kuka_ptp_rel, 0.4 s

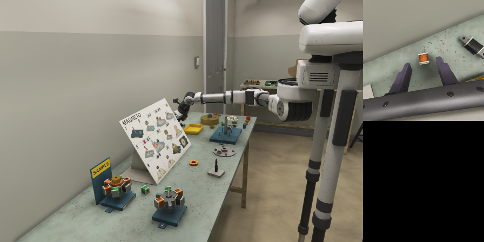R joints 65 85 -92 74 -109 55 25, 907 -312 55, 56 -11 -82, -18 -98 1, 50. Torso joints 613. Base. Camera 295 989 551, 37 -87 -31, -92 -38 -4

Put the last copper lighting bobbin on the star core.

PTP_REL {A1 -2.22, A2 -1.17, A3 -0.56, A4 -3.65, A5 -0.81, A6 -1.20, A7 0.23}
